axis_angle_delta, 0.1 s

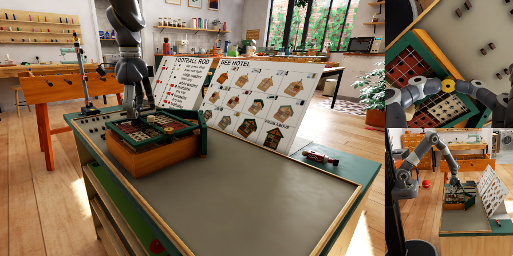R 516 239 108, 1 0 -100, 73 69 1, 19, tips 0 -23 157, 30 109 169, 0 19 159, -30 109 169. Camera 186 -328 309, 67 65 -36, 69 -72 0

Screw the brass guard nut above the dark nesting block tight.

position: 0.0 0.0 0.0; rotation: 0.00 0.01 1.00 12.1; gripper: 2.2; thumb: 0.0 -0.3 0.0; index: 0.0 0.2 -0.1; middle: 0.0 0.2 0.0; ring: 0.0 0.4 -0.2
